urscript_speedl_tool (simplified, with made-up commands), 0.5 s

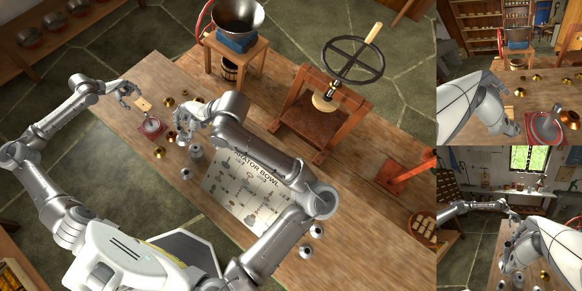R -118 752 388, -41 87 -29, -57 1 82, 8, tips 17 33 122, 19 66 124, 7 48 69, -11 46 62. L -386 1023 691, 45 86 -22, -43 0 -90, 47, tips 12 -7 134, 16 -94 135, 6 -47 80, -11 -43 71. Base. Camera 1155, 0 91 41, 100 0 0

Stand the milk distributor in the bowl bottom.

right: speedl(in_tool([-0.009, 0.221, 0.070, -0.09, 0.00, 0.16]), a=5)
right: rq_move(255)
right: set_thumb([0.000, 0.000, 0.000])
right: set_index([0.000, 0.000, 0.000])
right: set_middle([0.000, 0.000, 0.000])
right: set_ring([0.000, 0.000, 0.000])
left: speedl(in_tool([-0.001, 0.000, 0.000, 0.00, 0.00, 0.00]), a=5)
left: rq_move(139)
left: set_thumb([0.000, 0.000, 0.000])
left: set_index([0.000, 0.000, 0.000])
left: set_middle([0.000, 0.000, 0.000])
left: set_ring([0.000, 0.000, 0.000])
set_base([0.000, 0.000, 0.000])
